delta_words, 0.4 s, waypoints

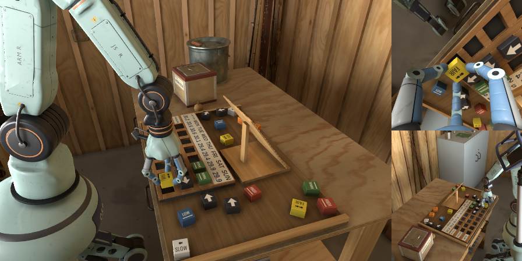R -102 505 568, 0 100 0, 86 0 51, 40, tips 0 -28 146, 25 14 146, -24 14 146. Base. Camera 586, -2 53 85, 100 4 0

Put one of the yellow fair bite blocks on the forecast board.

R down 4 tipaway 0 close 15t500503499i495498499m505497498 B500500500
